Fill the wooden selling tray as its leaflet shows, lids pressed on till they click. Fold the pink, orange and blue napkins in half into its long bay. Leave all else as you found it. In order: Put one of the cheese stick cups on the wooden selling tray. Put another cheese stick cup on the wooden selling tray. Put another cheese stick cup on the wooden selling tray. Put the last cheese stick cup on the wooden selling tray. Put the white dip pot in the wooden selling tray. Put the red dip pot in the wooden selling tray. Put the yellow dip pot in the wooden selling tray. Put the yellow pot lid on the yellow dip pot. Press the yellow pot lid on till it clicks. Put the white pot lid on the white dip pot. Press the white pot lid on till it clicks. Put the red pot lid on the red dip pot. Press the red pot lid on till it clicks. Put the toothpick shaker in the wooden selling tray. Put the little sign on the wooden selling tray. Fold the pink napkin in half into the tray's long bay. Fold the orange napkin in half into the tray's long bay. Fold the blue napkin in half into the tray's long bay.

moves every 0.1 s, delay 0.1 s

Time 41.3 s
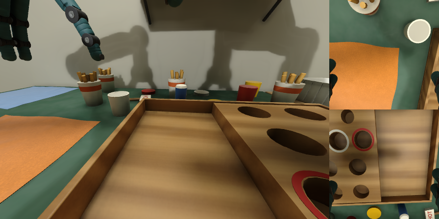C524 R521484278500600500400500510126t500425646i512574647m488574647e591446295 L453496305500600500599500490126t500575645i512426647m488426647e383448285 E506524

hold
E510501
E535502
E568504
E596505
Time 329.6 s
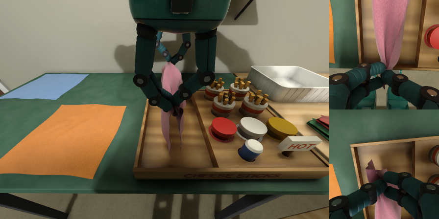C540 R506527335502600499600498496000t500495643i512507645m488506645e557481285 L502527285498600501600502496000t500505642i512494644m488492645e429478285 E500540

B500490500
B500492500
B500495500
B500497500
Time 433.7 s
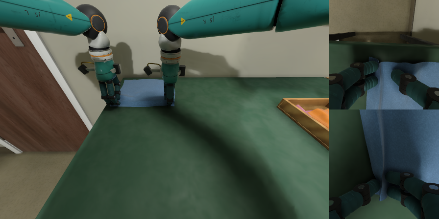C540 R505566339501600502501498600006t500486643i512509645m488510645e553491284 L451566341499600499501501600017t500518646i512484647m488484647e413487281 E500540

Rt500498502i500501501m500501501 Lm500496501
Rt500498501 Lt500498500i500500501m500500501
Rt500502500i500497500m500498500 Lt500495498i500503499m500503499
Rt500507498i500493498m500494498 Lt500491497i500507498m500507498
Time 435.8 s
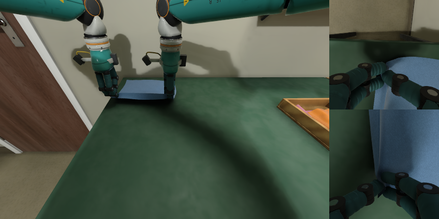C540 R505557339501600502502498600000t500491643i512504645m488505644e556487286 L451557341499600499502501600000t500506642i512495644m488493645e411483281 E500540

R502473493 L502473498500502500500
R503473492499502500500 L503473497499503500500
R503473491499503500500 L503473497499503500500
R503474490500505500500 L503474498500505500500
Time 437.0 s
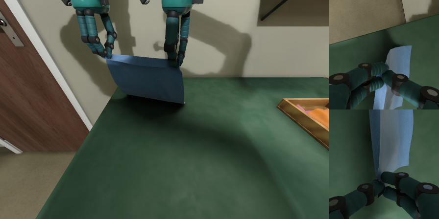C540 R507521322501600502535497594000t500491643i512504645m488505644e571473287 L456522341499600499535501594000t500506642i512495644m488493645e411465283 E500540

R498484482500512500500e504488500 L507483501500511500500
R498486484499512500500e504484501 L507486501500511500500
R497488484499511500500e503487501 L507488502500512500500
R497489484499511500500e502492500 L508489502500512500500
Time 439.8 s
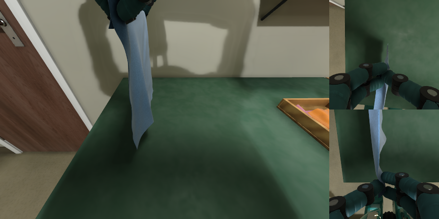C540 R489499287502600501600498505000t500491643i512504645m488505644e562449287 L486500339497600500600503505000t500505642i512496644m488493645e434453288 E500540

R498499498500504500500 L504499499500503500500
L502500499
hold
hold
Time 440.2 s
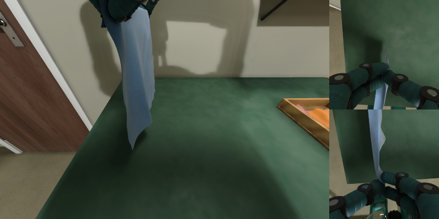C540 R489499287502600501600498500000t500491643i512504645m488505644e561449287 L487500338497600500600503500000t500505642i512496644m488493645e435453288 E500540

hold
hold
hold
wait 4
B500498500
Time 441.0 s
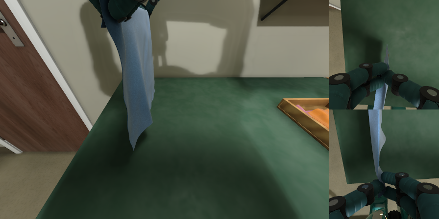C540 R489499287502600501600498500000t500491643i512504645m488505644e561449287 L487500338497600500600503501000t500505642i512496644m488493645e435453288 E500540

B498494500
L501500500500501500500 B496489500
B494484500
B493480500
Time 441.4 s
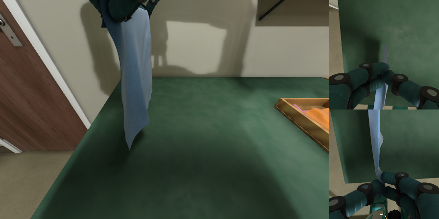C540 R490500285503600500600498499000t500491643i512504645m488505644e563449285 L489501336498600500600502499000t500505642i512496644m488493645e437454286 E500540

B492475500
L500500501 B490471500
B489468499
R501500499 B488466499
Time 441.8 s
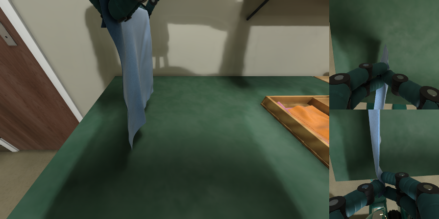C540 R490495289502600500600498500000t500491643i512504645m488505644e561444290 L488496340498600500600502500000t500505642i512496644m488493645e435449290 E500540

B488465500
B488464500
B488463500
B487463500
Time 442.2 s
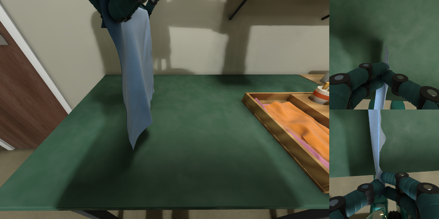C540 R491498287502600500600498499000t500491643i512504645m488505644e564448286 L491499338498600500600502498000t500505642i512496644m488493645e438452288 E500540

B488465500
B489467499
B490469499
B491473500
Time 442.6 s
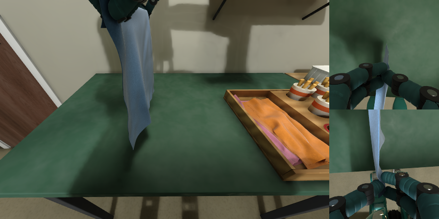C540 R493499287502600501600498501000t500491643i512504645m488505644e565449288 L491500338497600500600503500000t500505642i512496644m488493645e439453287 E500540

B492477500
B493481500
B495486500
B497491500
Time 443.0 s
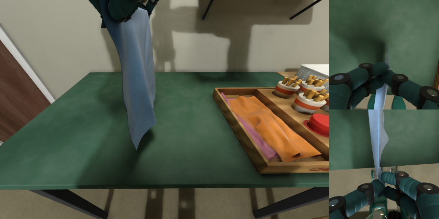C540 R489500287502600501600498500000t500491643i512504645m488505644e561450288 L488501338497600500600503500000t500505642i512496644m488493645e436454288 E500540

B498495500
B499497500
B500495500
B501491500
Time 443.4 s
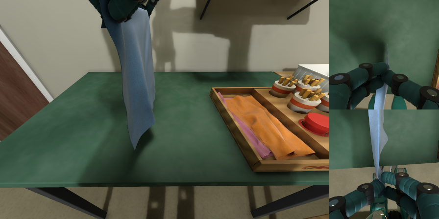C540 R489500288502600501600498499000t500491643i512504645m488505644e562449288 L488500339498600500600502499000t500505642i512496644m488493645e436453289 E500540

B500486500
B500482500
B500478500
B500475500
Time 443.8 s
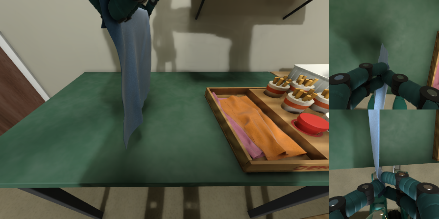C540 R493502288502600501600498501000t500491643i512504645m488505644e566452289 L492503339498600500600502500000t500505642i512496644m488493645e440456288 E500540

B500472500
B500469500
L501500500 B500466500
B500464500
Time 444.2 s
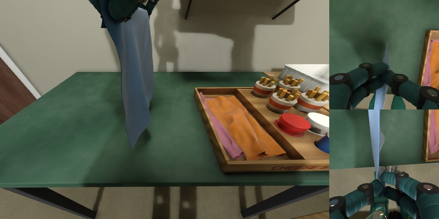C540 R491498287502600500600498500000t500491643i512504645m488505644e562447287 L490499338498600500600502500000t500505642i512496644m488493645e436452288 E500540

B500463500
B500463500
B500462500
B500462500
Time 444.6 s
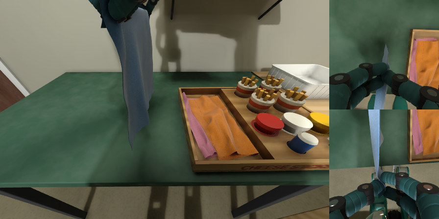C540 R492498287502600500600498499000t500491643i512504645m488505644e562448287 L491499339497600500600503499000t500505642i512496644m488493645e437452288 E500540

B500463500
B500464500
B500465500
B500467500
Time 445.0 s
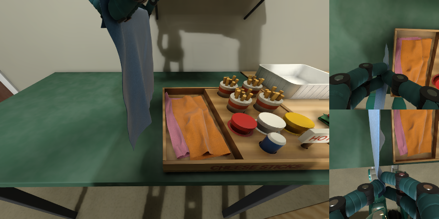C540 R491501287502600501600498500000t500491643i512504645m488505644e561451287 L490502338497600500600503499000t500505642i512496644m488493645e436455288 E500540

B500470500
B500473500
B500476500
B500479500
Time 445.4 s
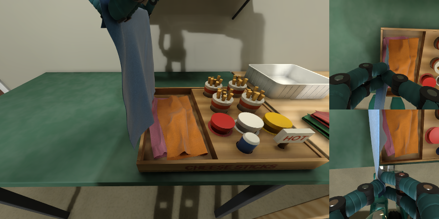C540 R492499289502600500600498499000t500491643i512504645m488505644e564448289 L491499340497600500600503499000t500505642i512496644m488493645e439452290 E500540

B500483500
B500487500
B500491500
hold
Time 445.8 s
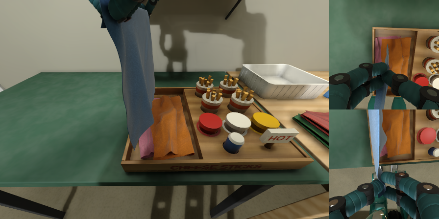C540 R487499287502600501600498501000t500491643i512504645m488505644e559449288 L485500338497600500600503501000t500505642i512496644m488493645e434453287 E500540

hold
hold
hold
hold
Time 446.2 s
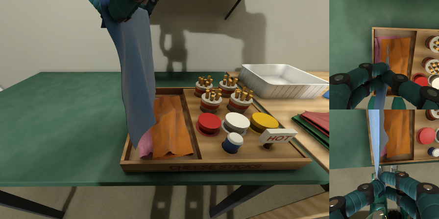C541 R489500287502600500600498499000t500491643i512504645m488505644e561449286 L488501338498600500600502499000t500505642i512496644m488493645e436453288 E500540

hold
R500500500
hold
hold
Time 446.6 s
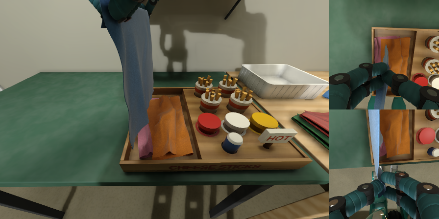C541 R489500287502600500600498499000t500491643i512504645m488505644e561449286 L488501338497600500600503499000t500505642i512496644m488493645e436453288 E500540

hold
hold
hold
hold
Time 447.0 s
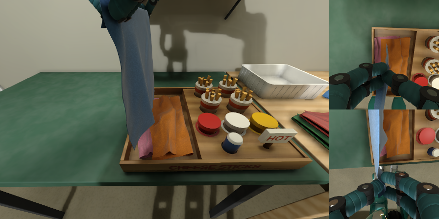C541 R489500287502600500600498499000t500491643i512504645m488505644e561449286 L488501338497600500600503499000t500505642i512496644m488493645e436453288 E500540

hold
hold
hold
hold
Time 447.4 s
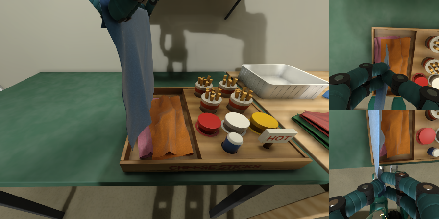C541 R489500287502600500600498499000t500491643i512504645m488505644e561449286 L488501338497600500600503499000t500505642i512496644m488493645e436453288 E500540

hold
hold
hold
hold
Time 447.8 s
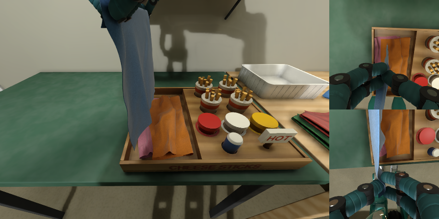C541 R489500287502600500600498499000t500491643i512504645m488505644e561449286 L488501338497600500600503499000t500505642i512496644m488493645e436453288 E500540

hold
hold
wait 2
R499501501 L498501501
R498503502 L496502502
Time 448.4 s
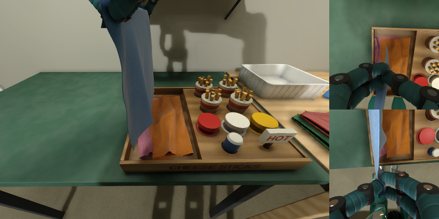C541 R489500287502600500600498499000t500491643i512504645m488505644e561449286 L488501338497600500600503499000t500505642i512496644m488493645e435454288 E500540

R496505503500499501500 L492503504500499500500
R494508505 L489505505500498499500
R494510505500498501500 L489507505
R496511505500498501500 L491509505500499499500
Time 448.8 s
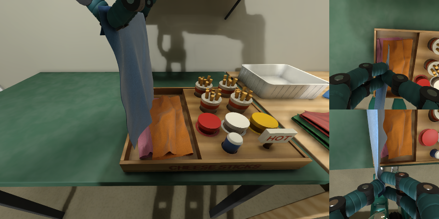C541 R487502288502600500600498500000t500491643i512504645m488505644e560451287 L485502339498600500600502500000t500505642i512496644m488493645e433454288 E500540

R498511504 L494510504500498500500
R499512502500499501500 L497510503
R500512501 L499511502
R500511501 L500511502
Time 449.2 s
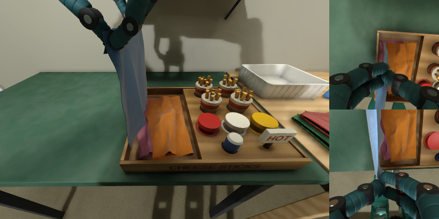C541 R486507290500600500600500502000t500491643i512504645m488505644e560454287 L482506341498600500600502502000t500505642i512496644m488493645e432457288 E500540

R500508501 L500509501
R500505500 L500506501
hold
hold
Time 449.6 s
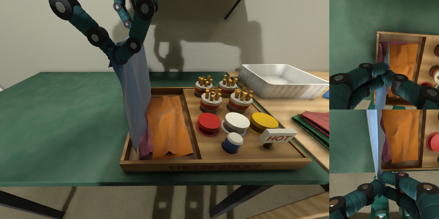C541 R486511290500600500600500502000t500491643i512504645m488505644e560456287 L482510342498600500600502502000t500505642i512496644m488493645e432459288 E500540

hold
L500500500
hold
hold
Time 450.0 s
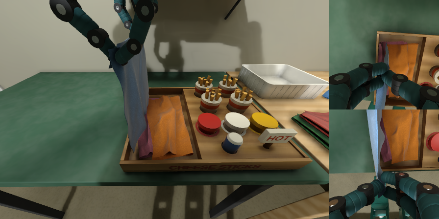C541 R486511290500600500600500502000t500491643i512504645m488505644e560456287 L482510342498600500600502502000t500505642i512496644m488493645e432459288 E500540

hold
hold
hold
hold
R502501500 L502501500
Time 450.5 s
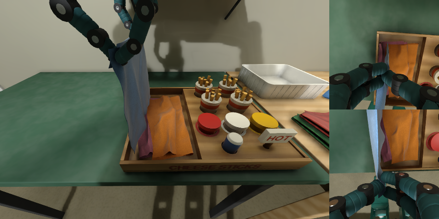C541 R486511290500600500600500502000t500491643i512504645m488505644e560456287 L482510342498600500600502502000t500505642i512496644m488493645e432459288 E500540

R504503500 L504502500
R508505500 L508505500
R511506499499501500500 L512507500501501500500
R513508500 L514509500
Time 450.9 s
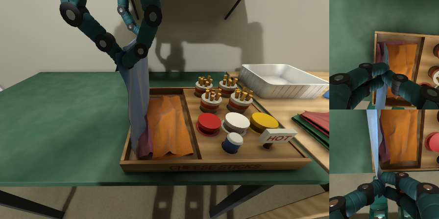C541 R489512290500600500600500502000t500491643i512504645m488505644e562457287 L485512341498600500600502502000t500505642i512496644m488493645e433459288 E500540

R513510500500501500500 L515510500
R513511500 L515512500
R514512499 L515512500
R514513499 L515513500500501500500
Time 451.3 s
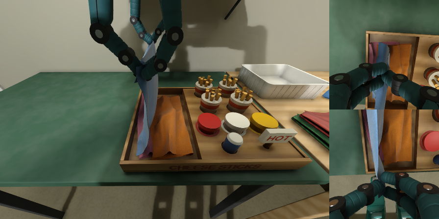C541 R495517290500600500600500501000t500491643i512504645m488505644e569460287 L492517341498600501600502501000t500505642i512496644m488493645e440462289 E500540

R513513500 L514513500
R512513500 L513513500
R512513500 L514513500
R512513500500501500500 L514514500
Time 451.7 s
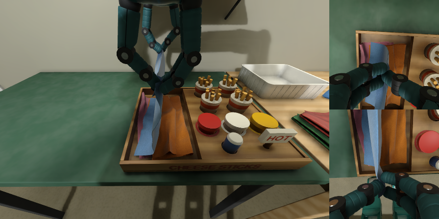C541 R500523290500600500600500501000t500491643i512504645m488505644e574463286 L498522341498600501600502500000t500505642i512496644m488493645e446465289 E500540

R512513500 L514514500
R512513499 L513514500500501499500
R512513499 L513514501
R512514500 L513514501
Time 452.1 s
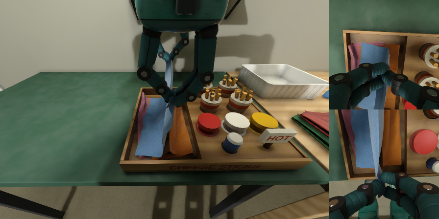C541 R506528290500600500600500500000t500491643i512504645m488505644e580467285 L504529341499600501600501499000t500505642i512496644m488493645e452468288 E500540

R512514500 L514514500
R511514500500501500500 L513514500
R511514499 L512514500
R510512499 L511513500500501500500
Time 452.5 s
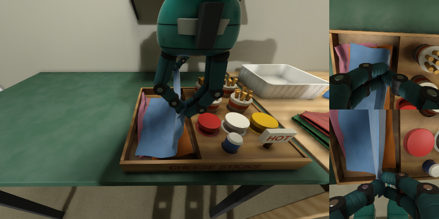C541 R510534289500600500600500499000t500491643i512504645m488505644e583469284 L509534341499600501600501499000t500505642i512496644m488493645e457470287 E500540

R509511500 L510511500
R505508500 L507507500
R503505500 L504505500
hold
